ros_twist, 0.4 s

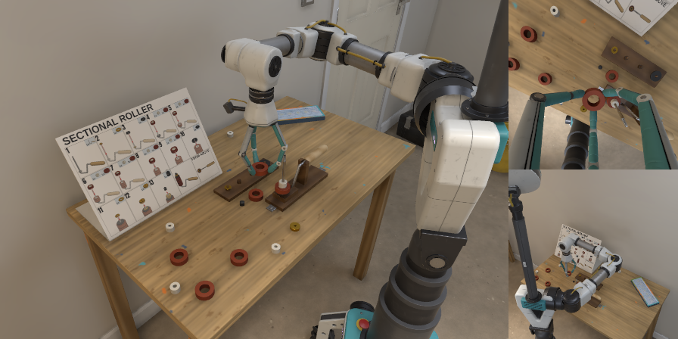R 462 -71 947, 0 0 -100, -43 -90 -1, 40, tips 0 -25 198, 23 14 199, -23 14 199. Base. Camera 240 731 1555, 23 -77 -59, -96 -29 1

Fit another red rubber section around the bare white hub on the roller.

twist: {linear: {x: -0.082, y: -0.124, z: 0.081}, angular: {x: 0.00, y: 0.00, z: 0.00}}
gripper: {position: 0.025}
thumb: {thumb_x: 0.000, thumb_y: 0.000, thumb_z: 0.000}
index: {index_x: 0.000, index_y: 0.000, index_z: 0.000}
middle: {middle_x: 0.000, middle_y: 0.000, middle_z: 0.000}
cmd_vel: {linear: {x: 0.000, y: 0.000}, angular: {z: 0.000}}
